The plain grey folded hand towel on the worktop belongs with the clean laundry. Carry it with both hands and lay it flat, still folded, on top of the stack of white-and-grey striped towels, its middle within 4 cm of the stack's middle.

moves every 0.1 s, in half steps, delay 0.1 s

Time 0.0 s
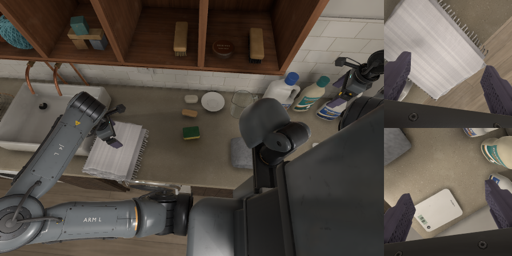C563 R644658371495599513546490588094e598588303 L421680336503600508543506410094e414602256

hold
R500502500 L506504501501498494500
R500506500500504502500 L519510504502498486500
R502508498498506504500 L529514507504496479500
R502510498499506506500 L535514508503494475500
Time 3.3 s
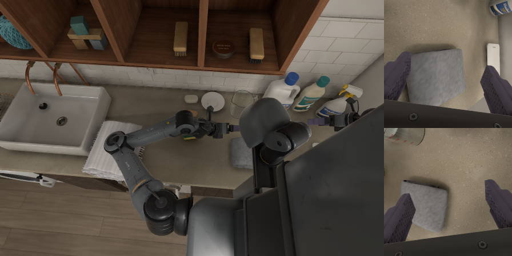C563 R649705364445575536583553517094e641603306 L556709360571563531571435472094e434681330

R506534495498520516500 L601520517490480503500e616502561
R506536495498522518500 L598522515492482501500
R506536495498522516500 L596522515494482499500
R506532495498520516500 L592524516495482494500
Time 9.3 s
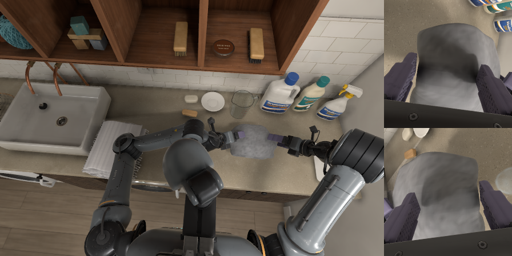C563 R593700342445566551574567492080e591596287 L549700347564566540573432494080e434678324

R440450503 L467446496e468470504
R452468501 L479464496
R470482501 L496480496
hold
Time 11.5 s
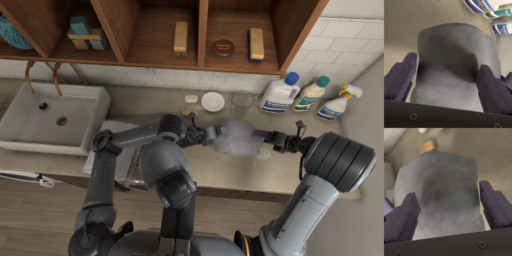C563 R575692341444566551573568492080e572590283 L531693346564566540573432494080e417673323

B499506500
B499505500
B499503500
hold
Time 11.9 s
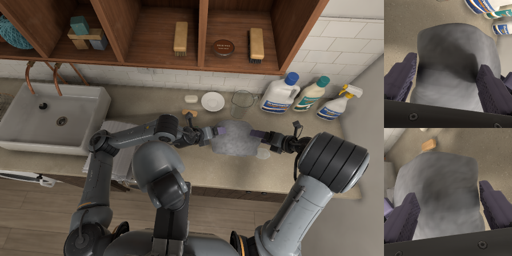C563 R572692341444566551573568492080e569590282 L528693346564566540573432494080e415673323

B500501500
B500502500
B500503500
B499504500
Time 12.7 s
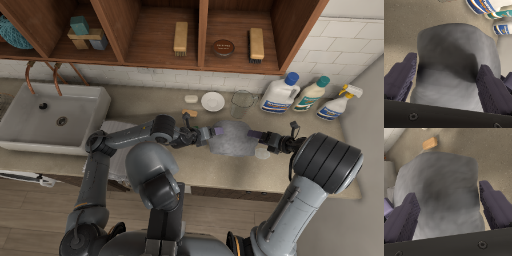C563 R569692341444566551573568493080e566590282 L525693346564566540573432494080e411673323

B498510500
B498510500
B499510500
B499509499
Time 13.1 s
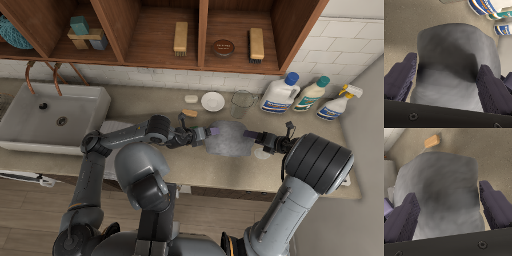C563 R564692340444566551573568492080e561590282 L520693345564566540573432494080e407673323

B498509499
B498508500
B499508500
B499507500
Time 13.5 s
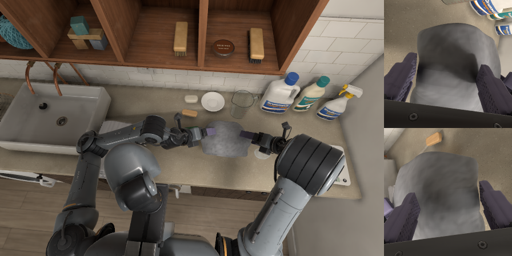C563 R561692340444566551573568492080e557590281 L516693345564566540573432494080e403673322

B499505500
B500504500
hold
hold
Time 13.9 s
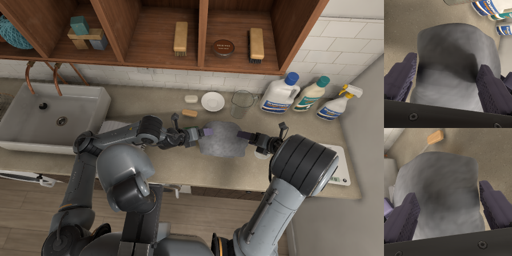C563 R559692340445566551573568492080e556590281 L514693345564566540573432494080e401673322

B499501500
B499502500
B499504500
B500505500
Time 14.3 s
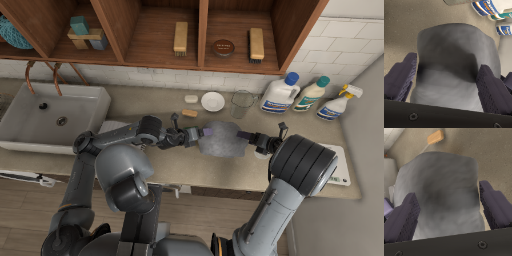C563 R558692340445566551573568492080e555590281 L514693344564566540573432494080e400673322

B499507500
B499508500
B499509500
B499509500
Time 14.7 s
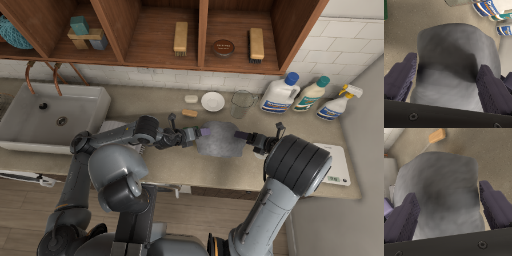C563 R555692340444566551573568492080e551590281 L510693344564566540573432494080e397673322

B498509500
B498510500
B498510500
B499509500
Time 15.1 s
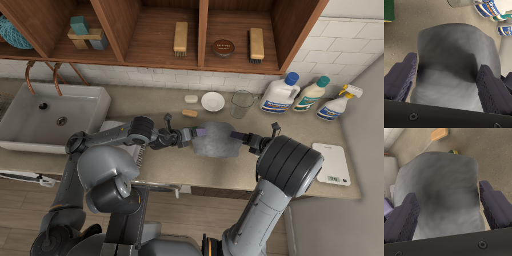C563 R550692339445566551573568492080e547590280 L506693344564566540573432494080e393673321

B499509500
B499508500
B499507500
B499506500
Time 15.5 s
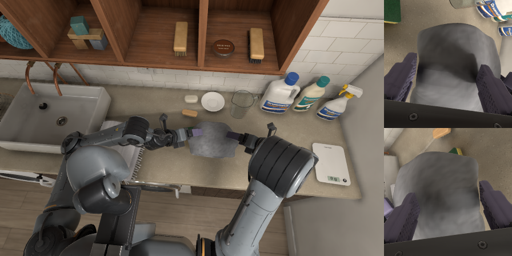C563 R546692339444566551573568492080e543590280 L502693344564566540573432494080e389673321

B499505500
hold
B500501500
hold
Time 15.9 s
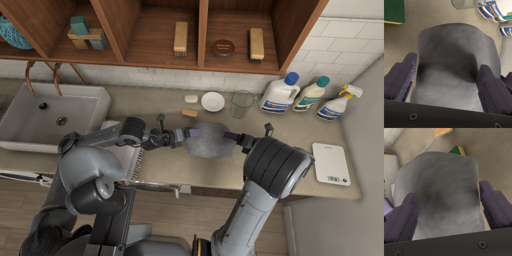C563 R544692339444566551573568492080e542590280 L500693344564566540573432494080e388673321

B500502500
B499503500
R484500502 B499505500
B499506500
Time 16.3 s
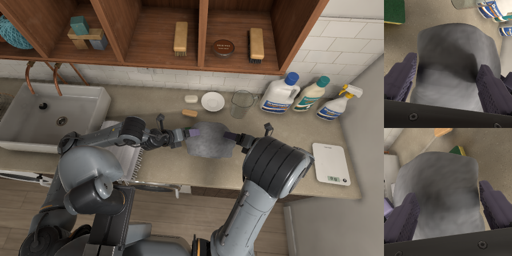C563 R544692339444566551573568492080e541590280 L500693344564566540573432494080e386673321

B499507500
B499508500
B499509500
B498509500
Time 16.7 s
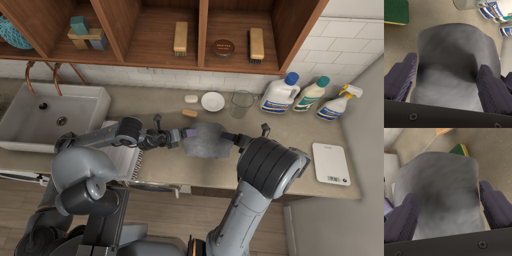C563 R540692339445566551573568492080e537590280 L496693343564566540573432494080e383673321

B498510500
B499510500
B499510500
B499509500
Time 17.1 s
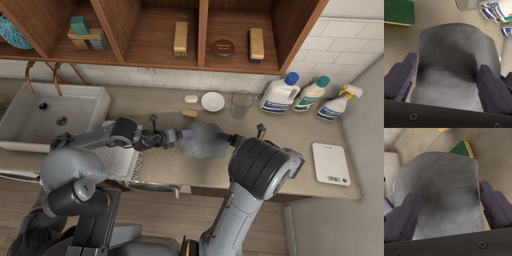C563 R536692338444566551573568492080e532590280 L492693343564566540573432494080e378673321

B498508500
B498507500
B499507500
B500506500
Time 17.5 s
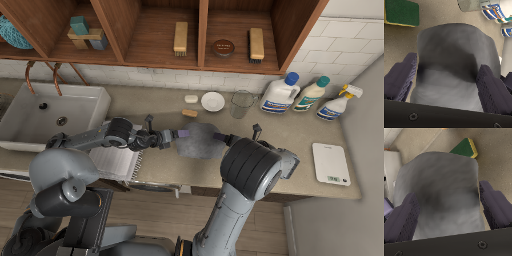C563 R532692338445566551573568492080e529590279 L488693342564566540573432494080e375673320

B500504500
hold
B499501500
hold
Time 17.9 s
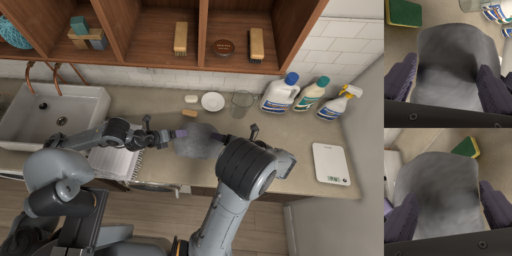C563 R531692338445566551573568492080e528590279 L487693343564566540573432494080e374673320

B500502500
B500504500
B499506500
B499507500
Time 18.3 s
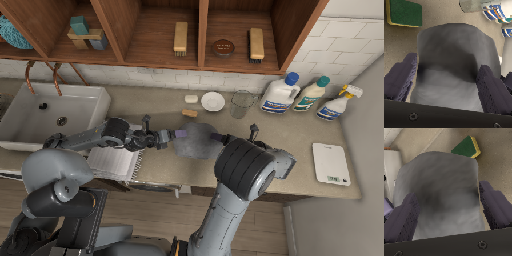C563 R530692338445566551573568492080e526590279 L485693343564566540573432494080e372673320

B499507500
B499508500
B499509500
B498510500
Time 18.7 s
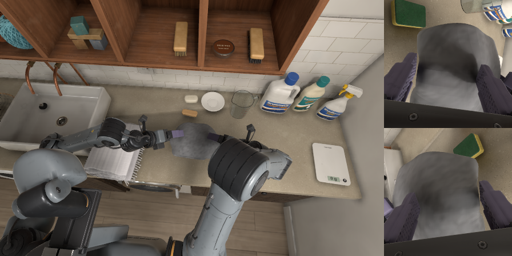C563 R526692338445566551573568492080e523590279 L482693342564566540573432494080e368673320

B498510500
B498510499
B499509499
B499509500
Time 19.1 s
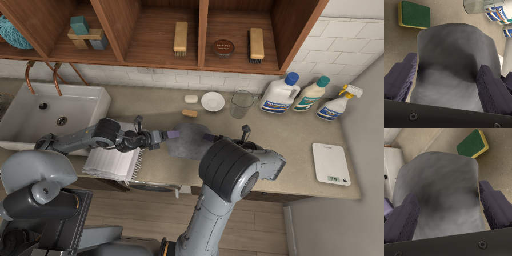C563 R522692337445566551573568492080e518590278 L477693342564566540573432493080e364673319

B499508501
B499507500
B499506500
B499505500
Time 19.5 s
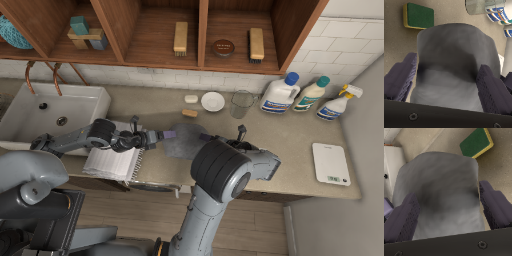C563 R518692337445566551573568492080e515590278 L474693342564566540573432493080e361673319

hold
B500501500
hold
B500502500
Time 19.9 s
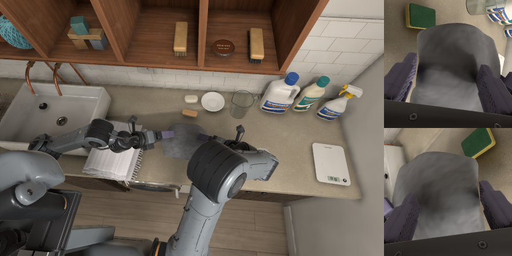C563 R517692337445566551573568492080e514590278 L473693342564566540573432493080e360673319

B499504500
B499505500
B499506500
B499507500
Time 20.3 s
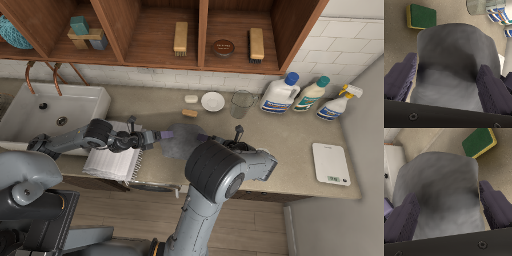C563 R515692337445566551573568492080e512590278 L471693341564566540573432494080e358673319

B499508500
B499509500
B498510500
B498510500
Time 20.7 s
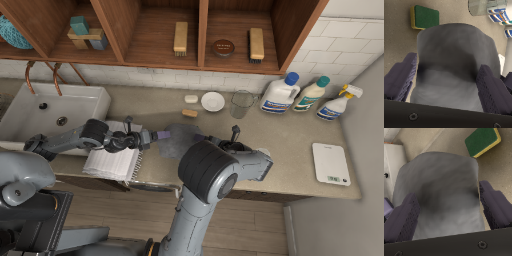C563 R511692336445566551573568492080e508590278 L467693341564566540573432493080e354673319

B499509500
B499509500
B499509500
B499509500
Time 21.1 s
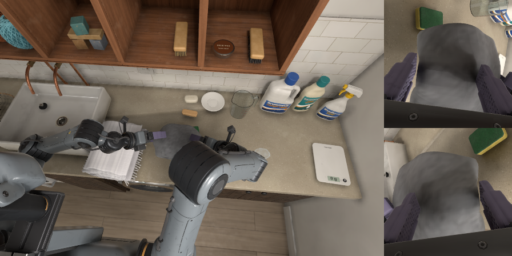C563 R507692336445566551573568492080e504590277 L463693341564566540573432493080e350673318

B498508500
B499506499
B499505499
B499503500
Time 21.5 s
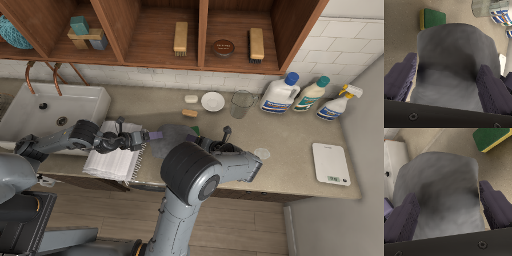C563 R504692336445566551573568492080e501590277 L460693340564566540573432493080e347673318

B500502501
hold
B500501500
B499502499
